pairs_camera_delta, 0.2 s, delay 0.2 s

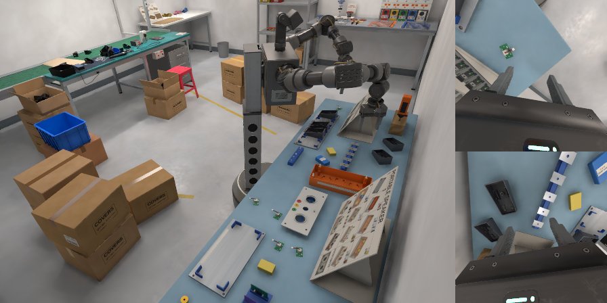R 711 -123 1431, 5 81 59, -100 3 4, 73. L 776 -427 1962, 6 82 57, 4 -57 82, 70. Base. Camera 931, -6 -82 -57

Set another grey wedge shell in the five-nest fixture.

R: position x=+76 y=+72 z=-4 rotation rx=-0.6 ry=+0.2 rz=-0.5 | L: position x=+0 y=+0 z=+0 | base forward=+0 left=+0 turn_left=+0.0
